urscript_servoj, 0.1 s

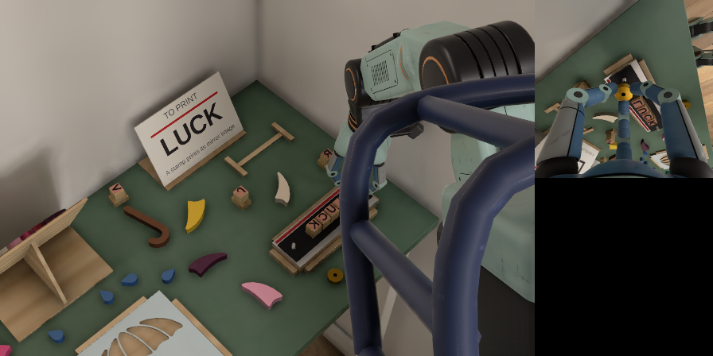R joints 24 34 102 5 37 -149, 451 -203 72, 1 0 -100, -52 85 0, 20, tips 0 -19 146, 16 9 146, -15 9 146. Torso joints 286. Camera -45 441 1152, 45 -39 -80, -65 -76 1
servoj([0.4102, 0.5899, 1.7787, 0.0872, 0.6538, -2.5943])
rq_move(218)
set_thumb([0.000, -0.019, 0.146])
set_index([0.016, 0.009, 0.146])
set_middle([-0.015, 0.009, 0.146])
set_torso([0.286])

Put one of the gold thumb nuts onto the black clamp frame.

servoj([0.4095, 0.5979, 1.7832, 0.0890, 0.6380, -2.5958])
rq_move(244)
set_thumb([0.000, -0.008, 0.142])
set_index([0.004, 0.002, 0.139])
set_middle([-0.003, 0.002, 0.139])
